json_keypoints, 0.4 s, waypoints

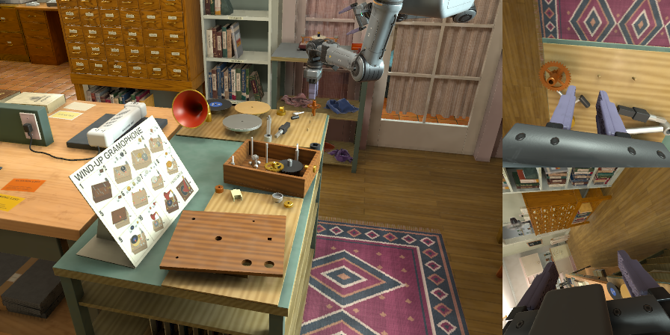R 505 -258 391, 88 -2 -47, -47 -7 -88, 94. L 439 69 132, 0 0 -100, -40 92 0, 33. Base. Camera -640 1614 798, 60 -63 -49, -73 -69 -1
{"right": {"points": [399.5, -256.1, 447.5, 532.2, -254.7, 441.0, 478.4, -262.3, 340.8]}, "left": {"points": [438.8, 68.5, 252.2, 428.0, 93.1, 132.3, 449.2, 44.2, 132.2]}, "base": [0.0, 0.0, 0.000]}

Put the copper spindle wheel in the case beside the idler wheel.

{"right": {"points": [399.5, -256.0, 447.5, 532.2, -254.6, 440.9, 478.3, -262.2, 340.7]}, "left": {"points": [463.7, 11.8, 245.9, 459.5, 38.0, 125.9, 468.5, -14.5, 125.9]}}
